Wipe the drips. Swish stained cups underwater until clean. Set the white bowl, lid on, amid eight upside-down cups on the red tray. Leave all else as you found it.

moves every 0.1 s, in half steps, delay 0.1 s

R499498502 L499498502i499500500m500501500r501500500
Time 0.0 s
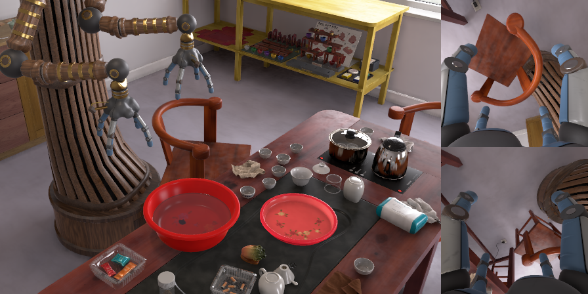C532 R409747663500600500534500594196t500390679i609500679m500609679r391500679e308681685 L466734756500600500466500406195t500610679i610500679m500390679r390500679e363665770

R500494503t500506500i494500500m500494500r506500500 L500496503t500494500i494500500m500506500r506500500
R502486501500500497500t500512500i489500500m500489500r511500500 L502492501500500497500t500488500i488500500m500512500r512500500
R504472501498500493500t500511500i489500500m500489500r511500500 L504486501497500495500t500489500i488500500m500512500r512500500
R507458498495500491500t500508500i489500500m500489500r511500500 L506476499496500492500t500491500i489500500m500511500r511500500
R510446497494500488500t500506500i489500500m500489500r511500500 L510468500496500489500t500494500i489500500m500511500r511500500
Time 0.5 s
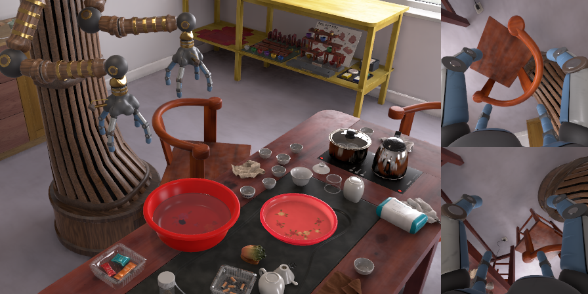C532 R410743663503600499534500594176t500402679i598500679m500598679r402500679e307680685 L467731755503600499466500406175t500598679i597500679m500403679r403500679e362665770

R512438497496500486500t500505500i489500500m500489500r511500500 L512460497496500486500t500495500i489500500m500511500r511500500
R515434497496500486500t500506500i489500500m500489500r511500500 L515456497494500485500t500494500i489500500m500511500r511500500
R515434497494500485500t500507500i489500500m500489500r511500500 L515454497494500482500t500493500i489500500m500511500r511500500
R514434498494500485500t500508500i489500500m500489500r511500500 L515454497494500482500t500492500i489500500m500511500r511500500
R514434498496500486500t500508500i489500500m500489500r511500500 L515454497495500483500t500492500i489500500m500511500r511500500
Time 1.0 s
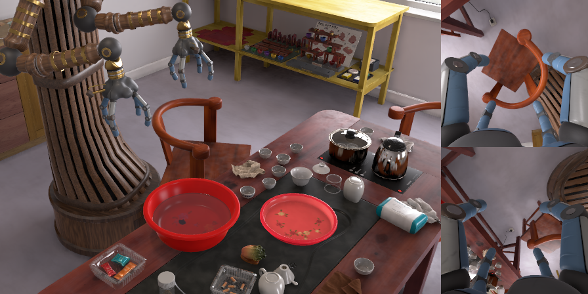C532 R415726661516598494534500594149t500412679i581500679m500581679r419500679e304679685 L471720754517598494466500406148t500587679i580500679m500420679r420500679e358665771

R514438498496500486500t500508500i489500500m500489500r511500500 L514460498496500486500t500491500i488500500m500512500r512500500
R511446499496500486500t500509500i489500500m500489500r511500500 L511468499496500489500t500491500i488500500m500512500r512500500
R508458499497500490500t500509500i488500500m500488500r512500500 L508476499496500492500t500491500i488500500m500512500r512500500
R506470499498500493500t500509500i488500500m500488500r512500500 L504484501498500493500t500491500i488500500m500512500r512500500
R503484502t500510500i488500500m500488500r512500500 L502490501t500490500i488500500m500512500r512500500
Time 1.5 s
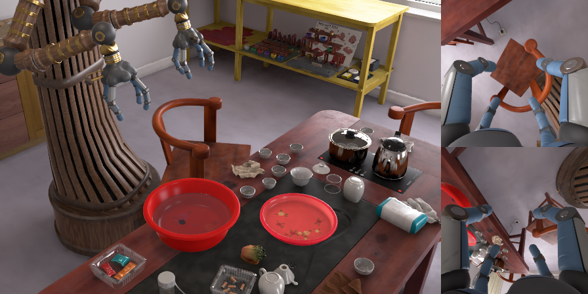C532 R418712660527596491534500594118t500426679i564500679m500564679r436500679e303679685 L475711752527596490466500406117t500573679i563500679m500437679r437500679e355664772

Rt500511500i487500500m500487500r513500500 Lt500488500i488500500m500512500r512500500
Rt500512500i487500500m500487500r513500500 Lt500488500i488500500m500512500r512500500
R499498502t500513500i494500500m500494500r506500500 Lt500488500i494500500m500506500r506500500
Rt500513500i495500500m500495500r505500500 Lt500487500i496500500m500504500r504500500
Ri498500499m500498499r502500499 Lt500498499i497500499m500503499r503500499
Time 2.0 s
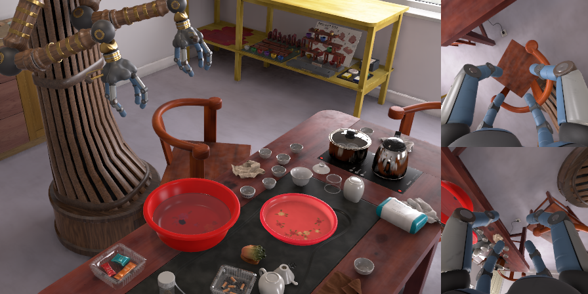C532 R419710659528596490534500594084t500445679i548500679m500548679r452500679e303679685 L475710752528596490466500406083t500555679i548500679m500452679r452500679e355664772

Rt500505498i489500497m500489497r511500497 Lt500494498i488500497m500512497r512500497
R498496506t500503500i499500500m500499500r501500500 L498498506t500496500i499500500m500501500r501500500
Rt500505499i495500499m500495499r505500499 Lt500496501
Rt500510498i490500497m500490497r510500497 Lt500497501
Rt500501500i502500500m500502500r498500500
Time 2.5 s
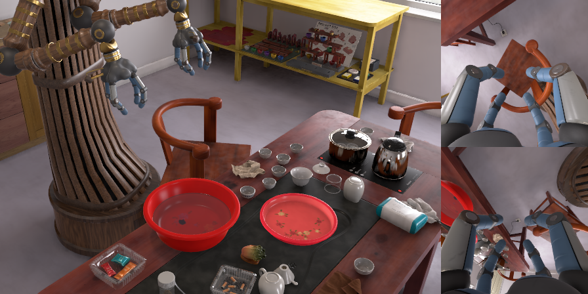C532 R419710660528596490534500594068t500454678i542500678m500542678r458500678e303679685 L475710753528596490466500406072t500548679i544500679m500456679r456500679e355664772

Ri506500502m500506502r494500502
hold
Ri504500501m500504501r496500501
L500498500498502499500
L502496497
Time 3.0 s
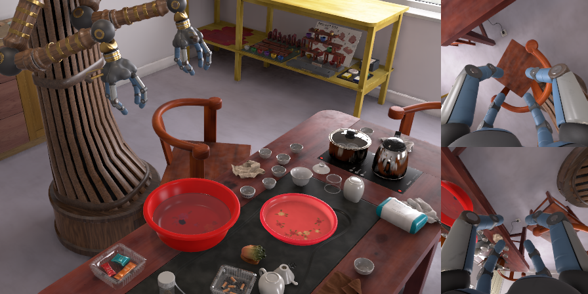C532 R419710660528596490534500594071t500454679i545500679m500545679r455500679e303679685 L475710752528596490466500406072t500546679i545500679m500455679r455500679e355664772

L505494497498504499500
L506492492498506499500
L507490491498506499500e512506502
L510488487497508498500e513508503
L513486487498510496500e514506501
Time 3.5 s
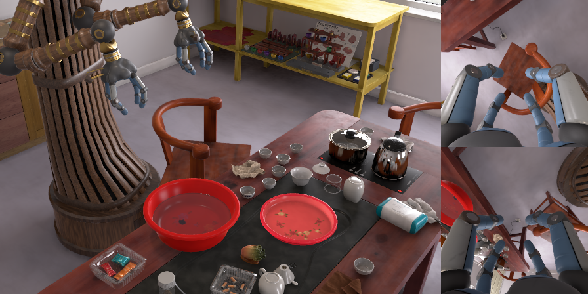C532 R419710660528596490534500594071t500454679i545500679m500545679r455500679e303679685 L477709750528595488462500408072t500546679i545500679m500455679r455500679e357665772

L514484483498510496500e516506500
L515484481495510496500e518506499
L516484480495512496500e518508499
L515482478497516495500e520508501
L516480477497516495500e522508502
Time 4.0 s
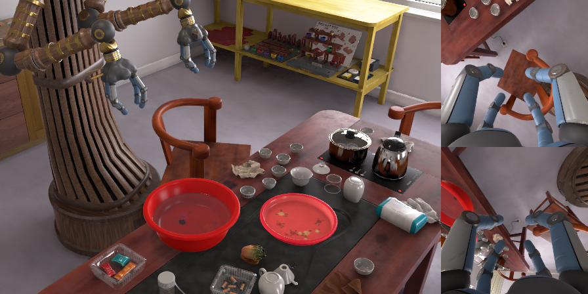C532 R419710660528596490534500594071t500454679i545500679m500545679r455500679e303679685 L482705744530594482452499412072t500546679i545500679m500455679r455500679e361667772

L517478475497518495500e523508503
L518478474496520492500e526510503
L518478474496520492500e526510503
L518478471498522493500e529510505
L516478470498524493500e531510506
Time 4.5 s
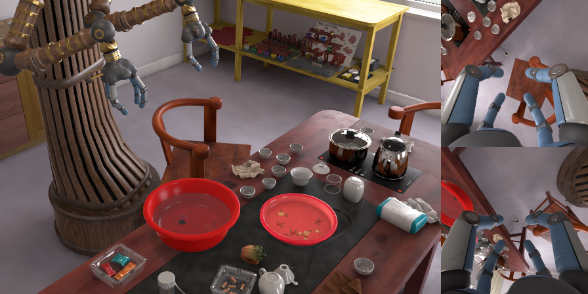C532 R419710660528596490534500594071t500454679i545500679m500545679r455500679e303679685 L487699736532591475437501423072t500546679i545500679m500455679r455500679e368670773

L514478470499524492500e531512506
L512478469499526492500e529514508
L511480470499528492500e533514510
L511480470499530492500e534514512
L506482469499530492500e534514512
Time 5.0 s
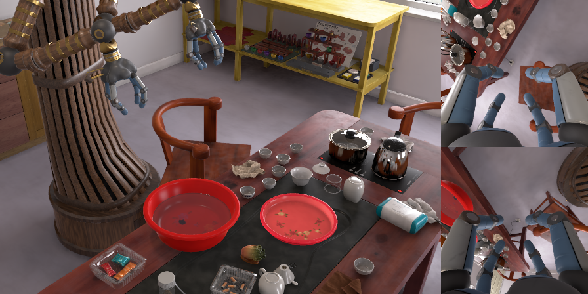C532 R419710660528596490534500594071t500454679i545500679m500545679r455500679e303679685 L491693726531589467420506441072t500546679i545500679m500455679r455500679e377673775

L504486470500532490500e532514515
L501488470502534491500e533514516
L497492472502534491500e535516517
L493496474505536491500e534516519
L490500477505538491500e534516522
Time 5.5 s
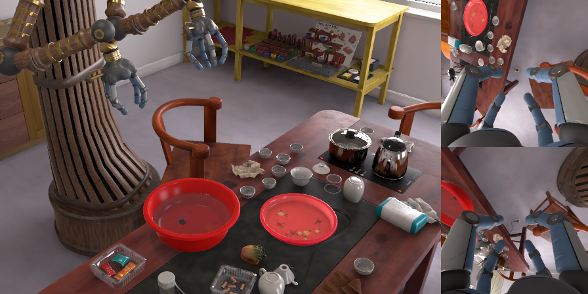C532 R419710660528596490534500594071t500454679i545500679m500545679r455500679e303679685 L491691717527588461406515469072t500546679i545500679m500455679r455500679e386677779

L486506479503540492500e534516525
L481512479505540494500e533516526
L476516481508542493500e533514526
L473524486509542495500e532516528
L469530491508544496500e529516531
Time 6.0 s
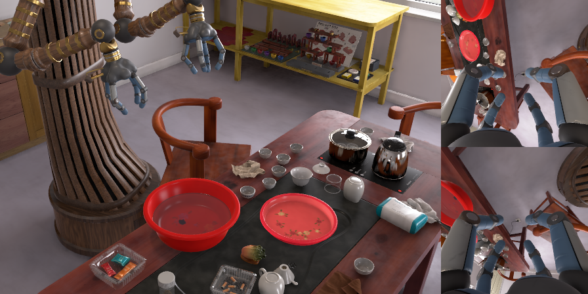C532 R419710660528596490534500594071t500454679i545500679m500545679r455500679e303679685 L486694710518589459403523508072t500546679i545500679m500455679r455500679e395681786

L464534494507544498500e528516532
L460538499508544499500e527516534
L460540502508542499500e526514531
L462538506507540501500e525512530
L468532508506534502500e524510527
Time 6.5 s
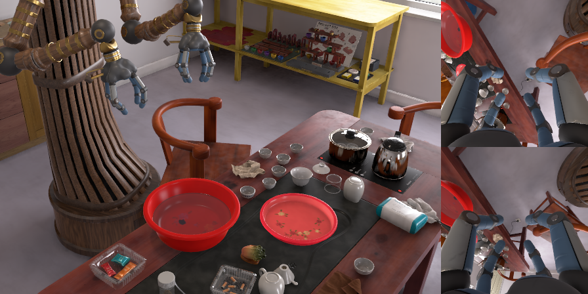C532 R419710660528596490534500594071t500454679i545500679m500545679r455500679e303679685 L476704709504593463415523547072t500546679i545500679m500455679r455500679e402686795

L477526507504526501500e524508524
L485516506503520500500e522504520
L495508506500512500500e523502516
L506500502498506499500e524500514
L513492500497500498500e527500511
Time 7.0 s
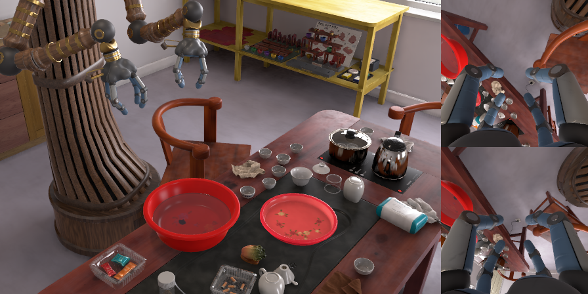C532 R419710660528596490534500594071t500454679i545500679m500545679r455500679e303679685 L471710710497594466426521564072t500546679i545500679m500455679r455500679e408688802

L520486498498494496500e528498510
L525480497497490495500e529496508
L530476498494488495500e529496508
L533476500494488495500e530496511
L534476502494488495500e531494509
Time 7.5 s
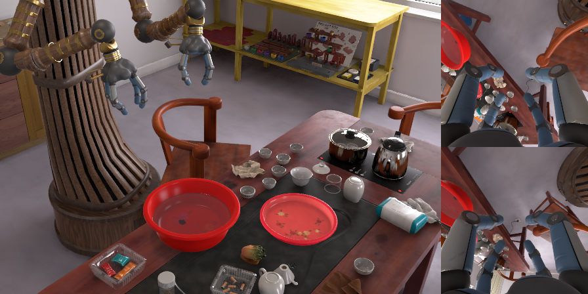C532 R419710660528596490534500594071t500454679i545500679m500545679r455500679e303679685 L478706708503593463423526558072t500546679i545500679m500455679r455500679e415688805

L533476500494486495500e530494511
L530478504494486495500e530496514
L531480506495486493500e530496516
L531482506497486495500e530496516
L529484508495486496500e529496518
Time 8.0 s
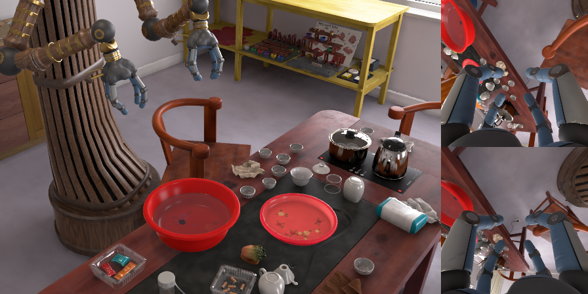C532 R419710660528596490534500594071t500454679i545500679m500545679r455500679e303679685 L488700708513591460417532546072t500546679i545500679m500455679r455500679e423687809

L528486510495488496500e528496520
L527486511495488496500e528496522
L526490513495488496500e527496524
L524494514495488496500e524496527
L522496517494488498500e524498527
